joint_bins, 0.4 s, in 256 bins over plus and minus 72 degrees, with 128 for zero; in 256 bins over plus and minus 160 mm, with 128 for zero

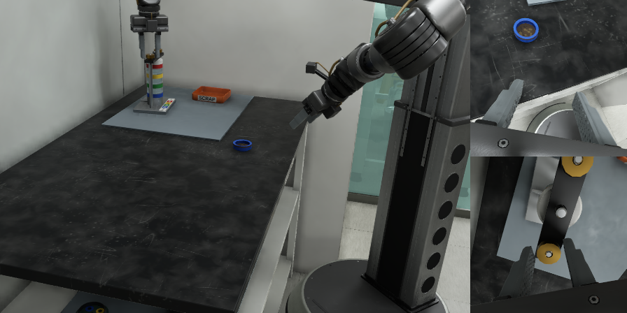R joints 88 56 -121 56 -62 17 15, 515 -624 982, 0 0 -100, -98 17 0, 36. L joints 60 9 -123 111 -9 -46 -104, 298 -92 895, 16 -63 -76, -97 -26 0, 62. Torso joints 900. Base. Camera 1145 935 1348, -49 -78 -39, -86 51 4

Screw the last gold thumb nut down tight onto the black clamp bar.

131 127 119 130 133 131 49 84 128 128 128 128 128 128 128 144 128 128 128 128
